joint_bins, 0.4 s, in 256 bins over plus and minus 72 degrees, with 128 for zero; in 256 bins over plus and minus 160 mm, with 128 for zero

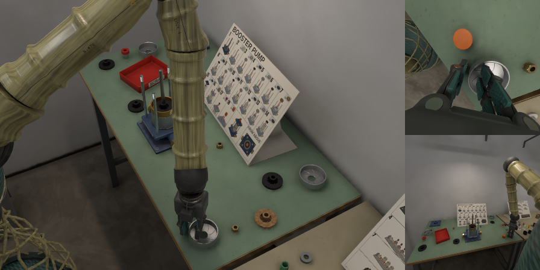R joints 130 25 -40 130 99 -17 22, 355 -571 33, -1 0 -100, 25 -97 0, 30. Torso joints 706. Base. Camera -225 -954 1112, 60 36 -71, 52 -86 0

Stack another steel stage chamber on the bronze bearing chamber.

128 128 128 128 128 128 128 1 128 128 128 128
